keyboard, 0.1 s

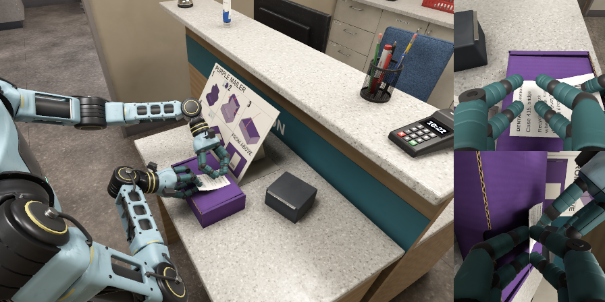R -100 648 607, 76 47 45, 40 -88 24, 0, tips 18 -6 130, 19 6 131, -19 6 131, -19 -6 131. L -26 644 645, 40 64 -66, -86 1 -51, 13, tips 19 15 131, 19 -15 131, -19 -15 131, -19 14 131. Base. Camera 746, 0 65 76, 100 0 0

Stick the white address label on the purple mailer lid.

L> x1
